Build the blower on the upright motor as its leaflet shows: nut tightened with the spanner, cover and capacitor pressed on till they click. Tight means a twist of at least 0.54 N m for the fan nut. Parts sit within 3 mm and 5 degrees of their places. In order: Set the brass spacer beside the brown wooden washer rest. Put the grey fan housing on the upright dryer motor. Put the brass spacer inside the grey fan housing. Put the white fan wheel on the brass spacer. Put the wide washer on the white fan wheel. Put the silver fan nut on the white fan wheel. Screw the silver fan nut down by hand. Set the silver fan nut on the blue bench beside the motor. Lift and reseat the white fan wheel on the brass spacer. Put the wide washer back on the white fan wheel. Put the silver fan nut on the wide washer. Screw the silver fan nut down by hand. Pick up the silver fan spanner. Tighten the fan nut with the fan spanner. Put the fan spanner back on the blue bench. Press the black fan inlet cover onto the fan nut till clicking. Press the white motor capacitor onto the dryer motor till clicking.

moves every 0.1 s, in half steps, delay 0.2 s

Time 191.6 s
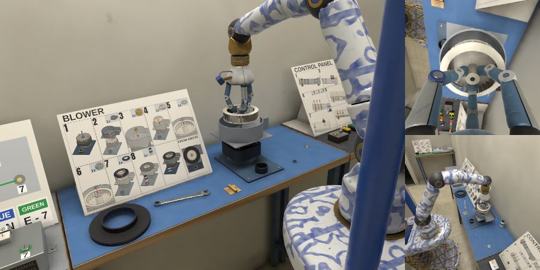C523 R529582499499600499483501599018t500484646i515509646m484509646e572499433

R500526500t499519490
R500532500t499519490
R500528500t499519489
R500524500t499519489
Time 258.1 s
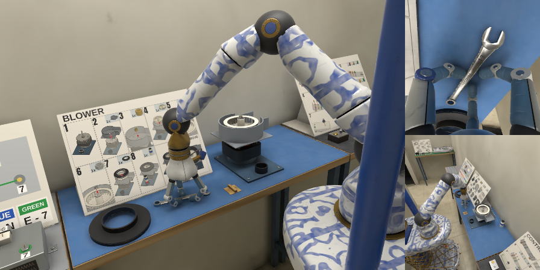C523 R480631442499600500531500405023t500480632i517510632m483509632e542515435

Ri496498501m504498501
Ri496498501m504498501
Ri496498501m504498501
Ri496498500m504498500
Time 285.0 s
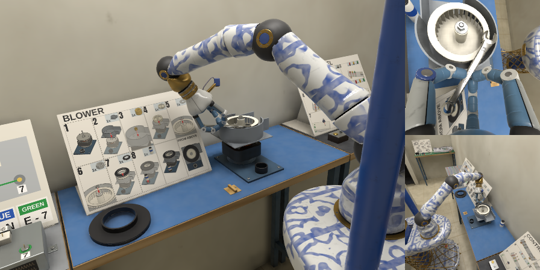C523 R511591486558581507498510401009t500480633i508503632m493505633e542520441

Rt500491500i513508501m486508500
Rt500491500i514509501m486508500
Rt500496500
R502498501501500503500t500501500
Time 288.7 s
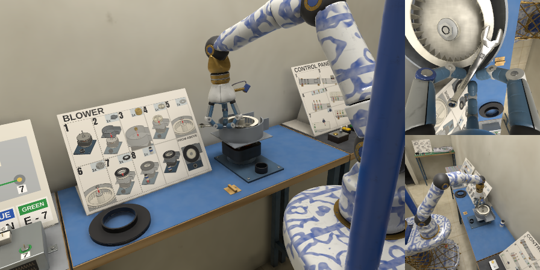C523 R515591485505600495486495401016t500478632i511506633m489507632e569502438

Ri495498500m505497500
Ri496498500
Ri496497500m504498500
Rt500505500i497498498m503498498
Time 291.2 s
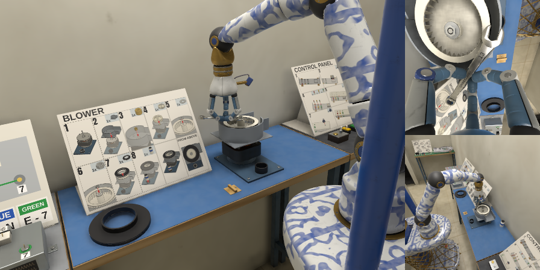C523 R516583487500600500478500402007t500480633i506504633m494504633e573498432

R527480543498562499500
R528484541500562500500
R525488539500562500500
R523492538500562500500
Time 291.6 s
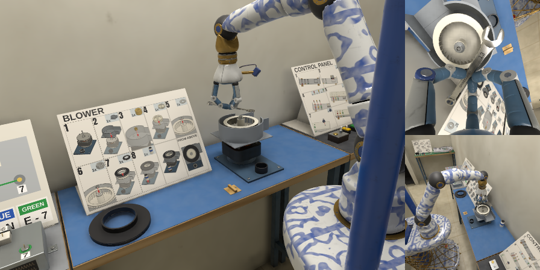C523 R521577495500600500440499420007t500480633i506504633m494504633e573499434

R523496538501562498500
R526496538501564498500
R526498538500564500500
R525500539500562500500
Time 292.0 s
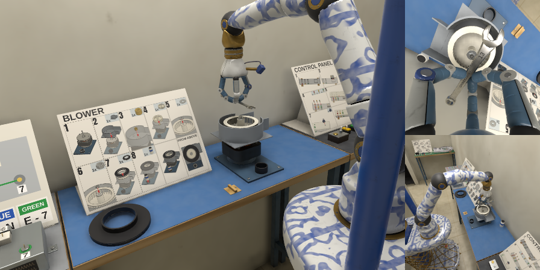C523 R526575503500600500410500457007t500480633i506504633m494504633e572502438

R525504539500562500500
R525510539500562500500
R528516541501562498500
R527522540501558498500
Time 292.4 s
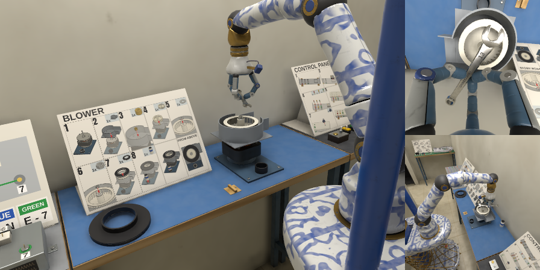C523 R532576512499600499400499504007t500480633i506504633m494504633e571505442

R520530532500548500500
R514536523500536500500
R507532511500522500500
R502526501
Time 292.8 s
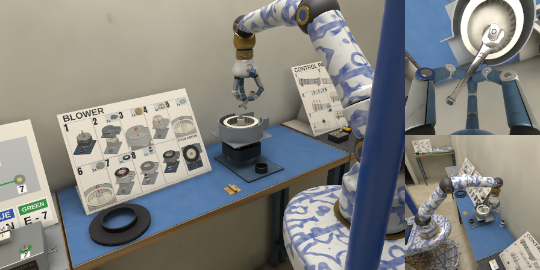C523 R536582520499600499409500542007t500480633i506504633m494504633e570509447

R501514498
hold
hold
hold
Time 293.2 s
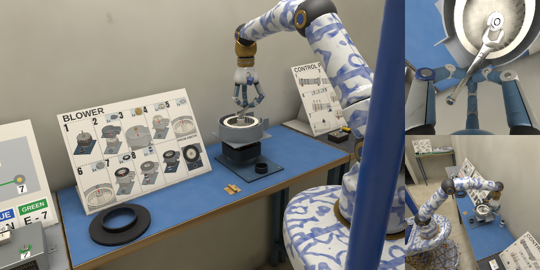C523 R537587521499600499412500548007t500480633i506504633m494504633e570510448

R500502500498500499500
R499506502493500496500
R501510503488500493500
R499510502490500494500
R498504496495500497500
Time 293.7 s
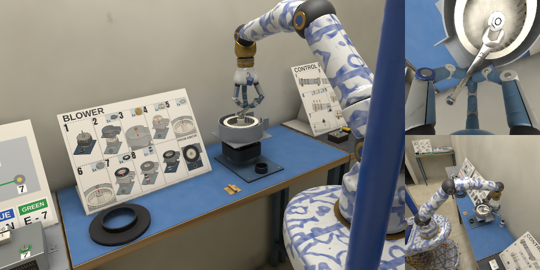C523 R537588521502600494412505548007t500480633i506504633m494504633e568513451

R498500492
R498500492
R498500492
R499498502
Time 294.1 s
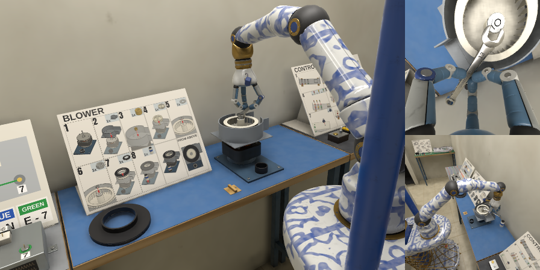C523 R537589520504600492413507548007t500480633i505504632m493503633e567514451

hold
hold
hold
hold
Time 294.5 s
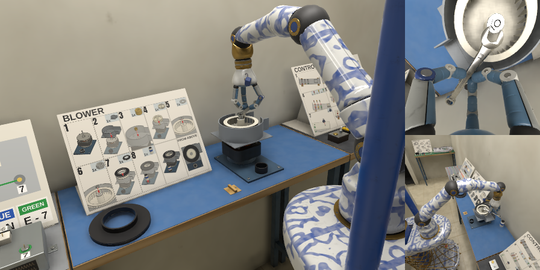C523 R537589520504600492412507548007t500480633i506504632m494503633e567514451

hold
R501498498498500496500
R500498496495500490500
R498498496494500487500
R496500495
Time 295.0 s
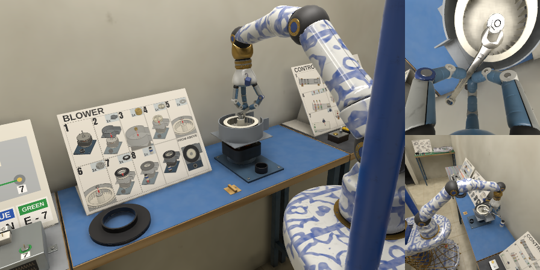C523 R537588520506599491413510548007t500480633i506504632m494503633e566516452

R497500493
R499498490
R499500490
R498502492
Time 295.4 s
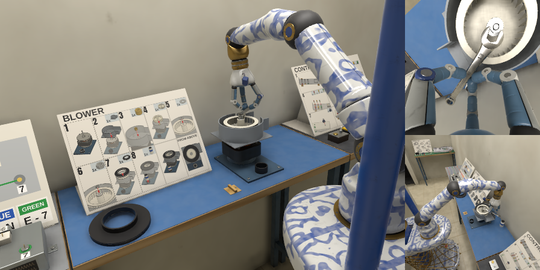C523 R537588518511599489413515548007t500480633i505504632m493503633e565516452

R497502493
R498502492
R498500492
R499498494
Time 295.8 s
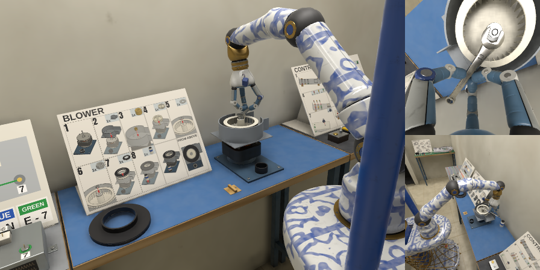C523 R536589517511599489413515548007t500480633i505504632m493503633e565515451

R499500494
R499500497
R500498500
hold
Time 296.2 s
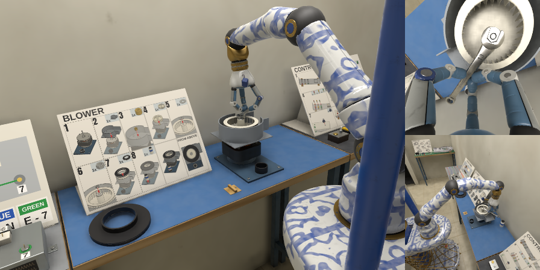C523 R536589516511599489413515548007t500480633i505504632m493504633e565515451

hold
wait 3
R500498500503500499500
R499496502506498502500
R501496506504498500500
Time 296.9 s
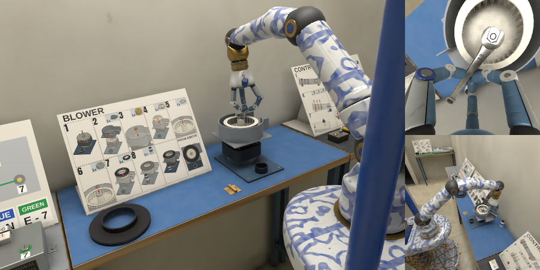C523 R536589516511599489413515548007t500480633i505504632m493504633e565514450

R504496509503500499500
R505500515
R505498518
R506500513
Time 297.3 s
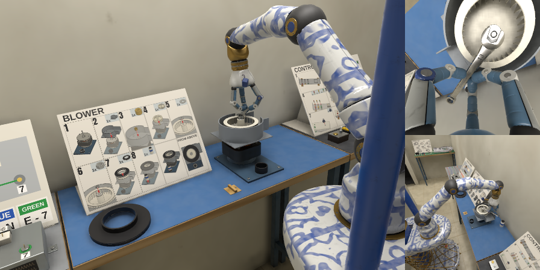C523 R536589518511599492413513547007t500480633i505504632m493503633e565515451

R503502507
hold
hold
hold
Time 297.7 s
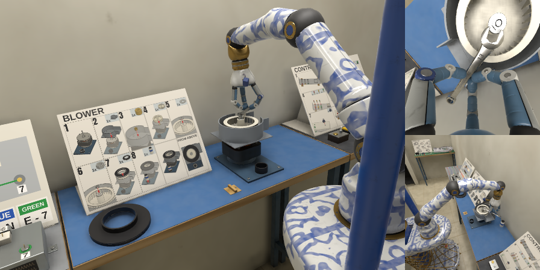C523 R537589520511599492413513548007t500480633i505504632m493503633e565516452

R499498497499500497500
R498498496497500493500
R497500493
R498500492
R498500492
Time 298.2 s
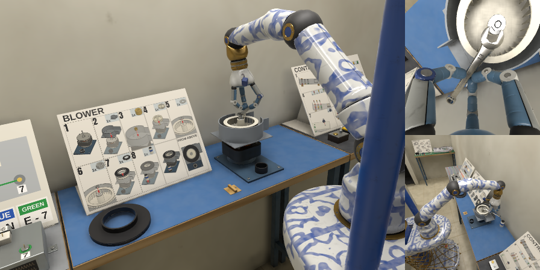C523 R537589519514599491413516547007t500480633i505504632m493503633e564517452

R498500492
R498500492
R498500492
R498502492
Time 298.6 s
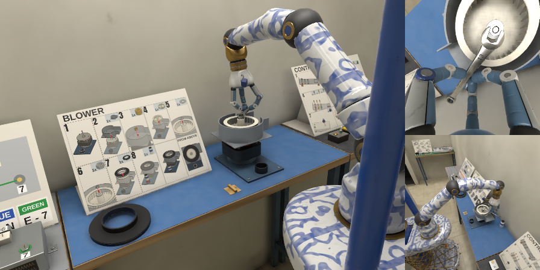C523 R536589518514599491413516547007t500480633i505504632m493504633e564516451

R498500492
R499500494
R499500494
hold
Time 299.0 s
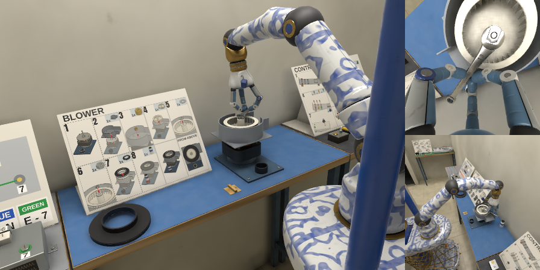C523 R536589516514599491413516547007t500480633i505504632m493504633e564515450

hold
R500498500
hold
hold
hold
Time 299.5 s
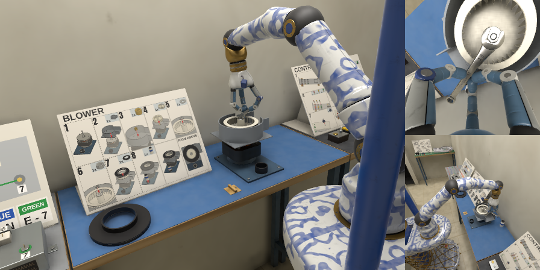C523 R536589516514599491413516547007t500480633i505504632m493504633e564515450

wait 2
R505500496502508504500
R511500493505514508500
R515498491506514509500
R515500491506514509500
R516500489506516509500t500504499m506495496
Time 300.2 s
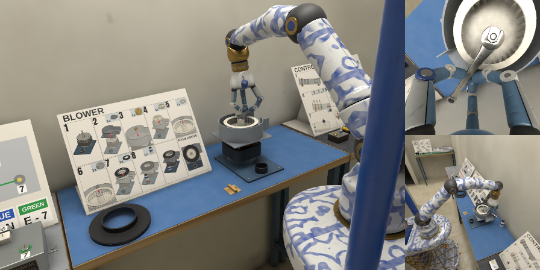C523 R537589516509599493417511554007t500481632i505506633m493505633e566511448

R519500488506514506500
R515500491502510504500i496494496
Ri495493496
hold
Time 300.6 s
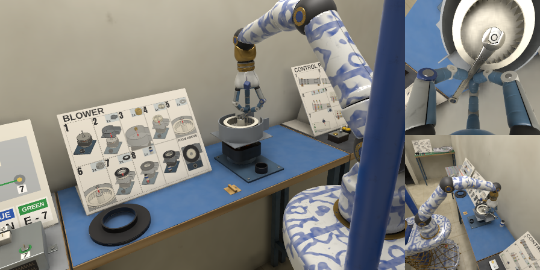C523 R539589515503600497421505561008t500483632i505508633m494507634e569507444

hold
R501500498498496499500m506492495
R496500502498492499500
R493500503500490500500t500503498m507493495
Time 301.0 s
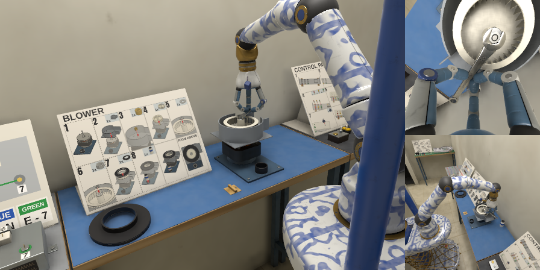C523 R539589515503600496421505561008t500483632i505507633m494507634e569507445

R492500505500492500500
hold
hold
hold
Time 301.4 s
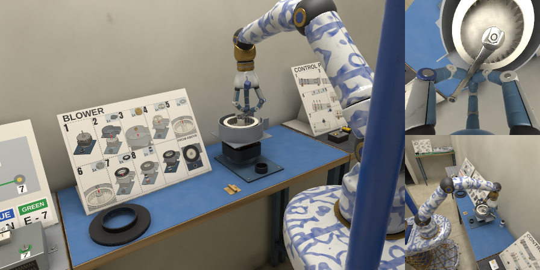C523 R537589516504600496418505557007t500481633i505505633m494505634e568509446

R504500498502504501500
R507500497503508502500
R508498495502508504500
R508498495502504504500m506495495
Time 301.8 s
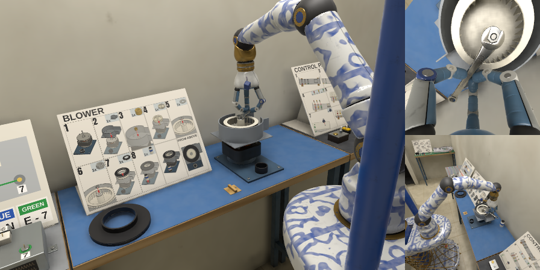C523 R538589515502600497420504560007t500481633i505506634m494505634e569508445

R507500497502502504500t500503498i499497496m502497496
R507500497504500505500t500500499i507501498m494502498
R508498495504500505500t500497500i512504499m489504499
R508498495504500505500i513504500m488504500
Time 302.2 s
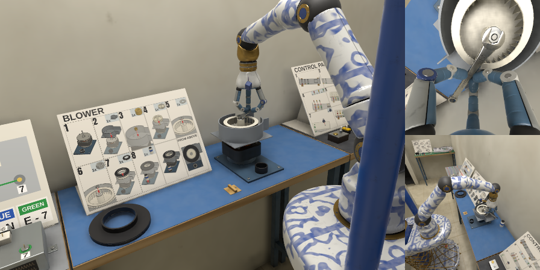C523 R539589515499600499421499561010t500482632i508508632m492507633e571506443

R507500497506500506500i511503500m489503500
R507500497506500506500i508501500m492502500
R507498497505500508500m494500499
R505498496503500507500i504499500
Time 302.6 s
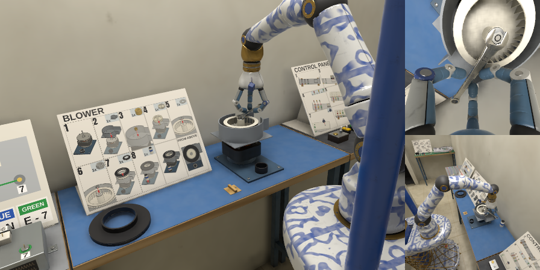C523 R540589515494600503421494561029t500479632i520513632m480512633e573503441

R502498497502500504500i502498500m498498499
Ri501497500m500498499
Ri500496500m501497500
Rm502497500
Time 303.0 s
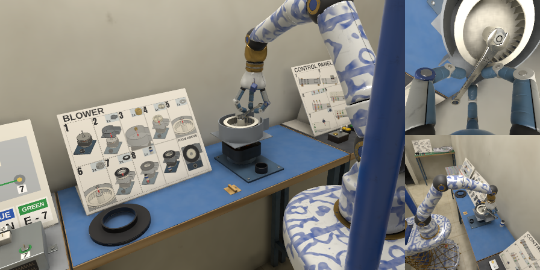C523 R540589514492600504421491561032t500479632i521513632m478513632e574502439

Rt500502500i499497500m501498500
R503500499502500501500t500504500i496497499m505497499
R501500498503500502500i495497499m505497499
Rt500503500m505497499
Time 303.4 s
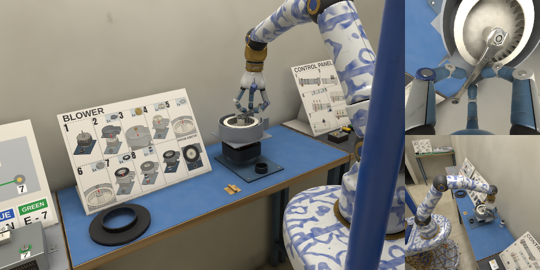C523 R540589514491600505421490561030t500481632i521513633m478512633e574502439

R500498500t500503500i496496499m505497499
Ri496496499m505496499
R500500500t500503500i496496499m505496499
Rt500503500i495496499m506496499
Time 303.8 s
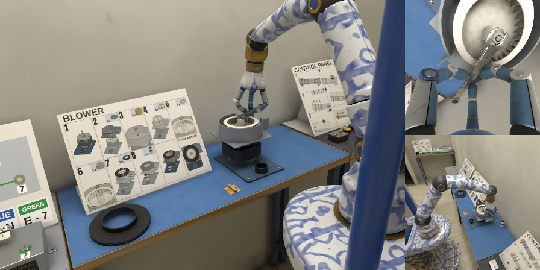C523 R540589515491599506421489561022t500485633i517511633m483511634e575502439

Rt500503500i495496499m506496498
R501498498t500498500i495496499m506496498
Ri495495499m507495498
Ri495495499
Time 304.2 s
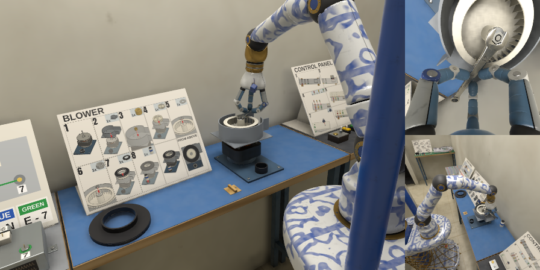C523 R539589515491599506421489561017t500485633i515510634m486510635e574502439

Ri495495499m506495498
Ri494495498m507494497
Ri494495498m507494497
R503500499i494494498m507494497
R501500498t500501499i497496497m504496496
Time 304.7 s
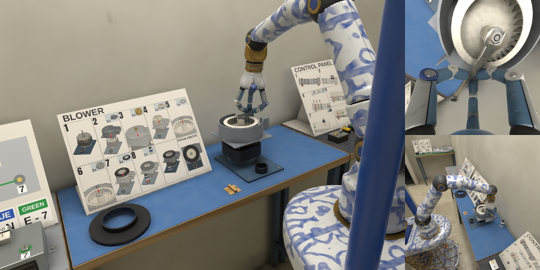C523 R539589515491599506421489561013t500484633i511509635m489508636e574502439

Rt500504498i495495495m506494494
Ri494494494m507494493
hold
Rt500504498
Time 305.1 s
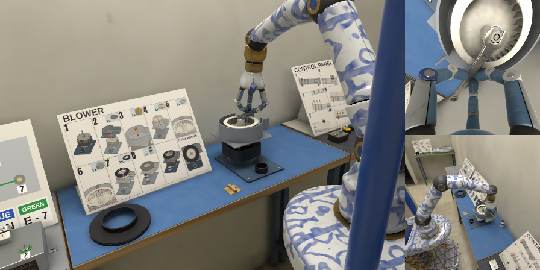C523 R539589515491599506421489561011t500484632i509508634m491508635e574502439

hold
R500498500
R497498501
R494500501500496500500
R492500502498494499500
R492500502497494498500
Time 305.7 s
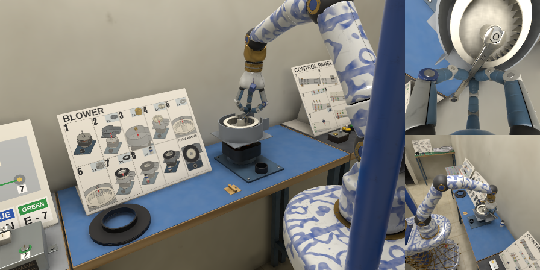C523 R539589515491599506421489560010t500483633i509508634m492508635e574502440

R492500502498494496500
hold
hold
hold
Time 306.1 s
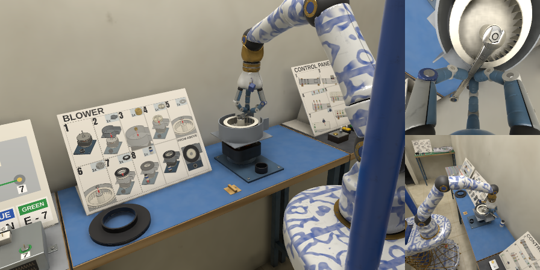C523 R538589516493600504418492557009t500483633i508507634m493507634e573504441

R500498500500502500500
R503498499498506499500
R504500500
R504500505498502499500
R505500508
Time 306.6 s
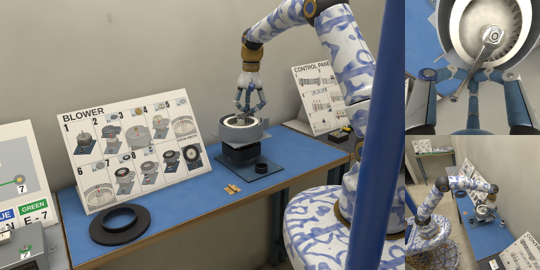C523 R538589516494600503420493559009t500483633i508507634m493507634e573504442

R505500510499500497500
R500500500500500500500
R499500497500500500500
hold
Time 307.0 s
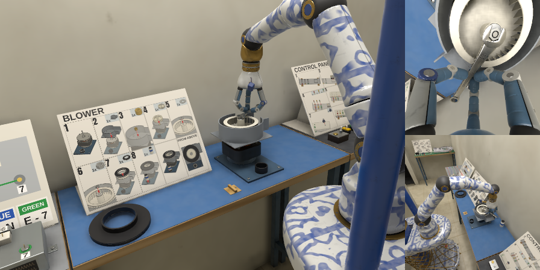C523 R538589516494600502420494559009t500483633i508507633m494507634e572505443

hold
hold
hold
hold
R500498500
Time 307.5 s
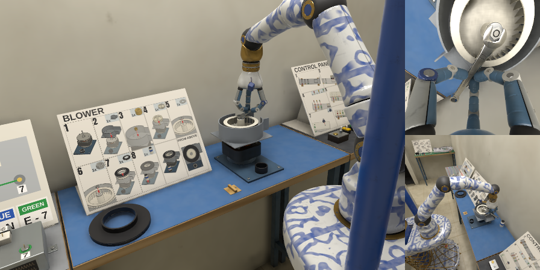C523 R538589516495600502420494559009t500483633i508507633m494507634e572505443

R503498502498500499500
R504498505
R505498508
R505498510501502498500
R505498510
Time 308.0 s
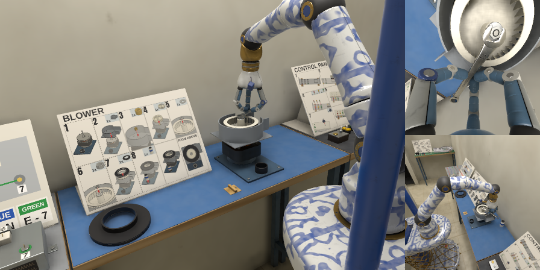C523 R539589517495600501419496559009t500483633i508507633m494507633e572506443

R505498510499500497500
R505498510
R505498510498500499500
R505498508498500499500
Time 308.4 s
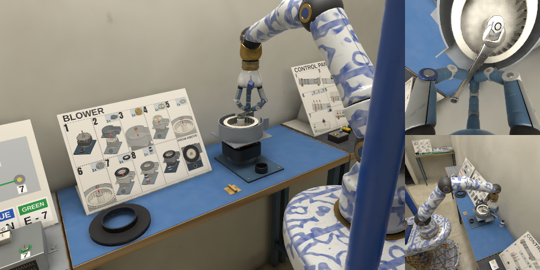C523 R539589519497600501420497559009t500483633i508507633m494507633e571507445

R503498507
hold
hold
hold
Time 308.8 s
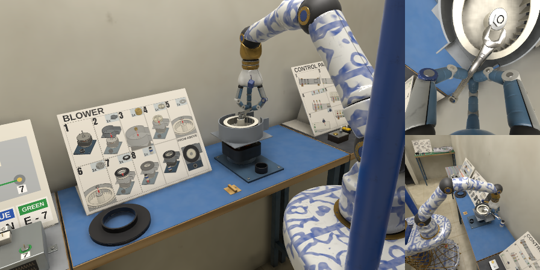C523 R540589520498600500420498559008t500482634i508505632m494505632e571508446

hold
R500498500
hold
hold
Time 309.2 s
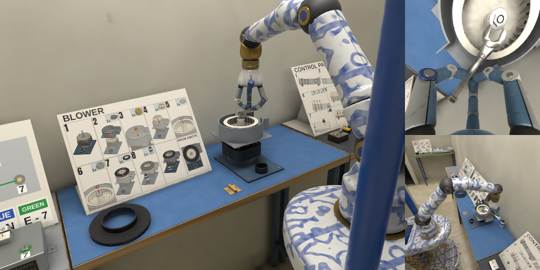C523 R540589520497600500420498559007t500482634i508505632m494505632e571508446

R498486499
R498470496501496498500
R494462491501490498500
R486462482500484500500
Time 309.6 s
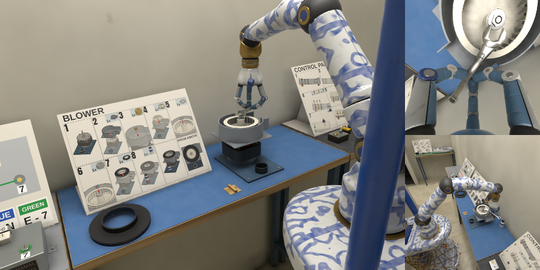C523 R540586520498600500419498559007t500482634i508505632m494505632e571507445

R475466468500478500500
R465472454500474500500
R457482445500466500500
R452492437500458500500
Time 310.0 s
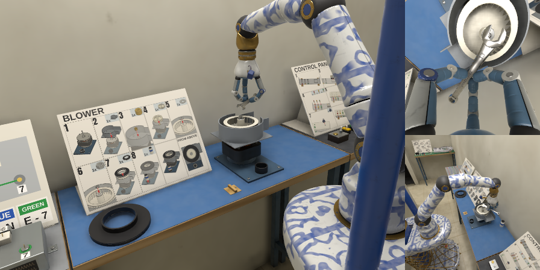C523 R535578513498600501411498545007t500482634i508505632m494505632e571503440

R447500431500450500500
R444506427500444500500
R443512426501440498500
R443516429501438498500
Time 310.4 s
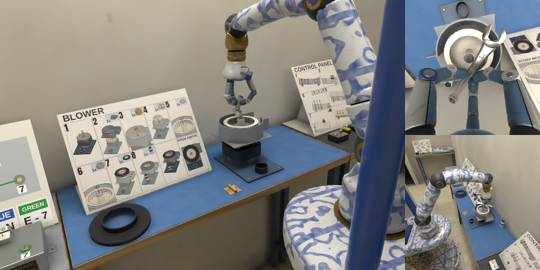C523 R522579496498600501400498504007t500482634i508505632m494505632e571499433

R445520430498436499500
R448522432498436499500
R449524435500436500500
R451528436500436500500
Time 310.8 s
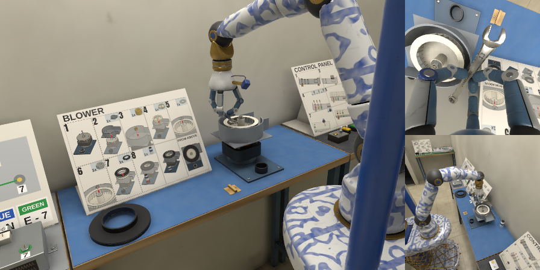C523 R510583481499600501410500457007t500482634i508505632m494505632e569497428

R451532436500436500500
R451534439500436500500
R451536439500436500500
R453542440500436500500
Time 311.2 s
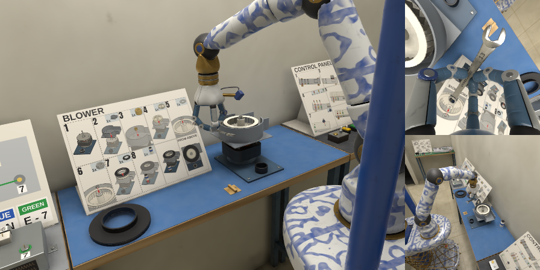C523 R500590469499600501436500423007t500482634i508505632m494505632e565498427

R454546438499436502500
R453550440499438502500
R455556443500442500500
R460562447500446500500
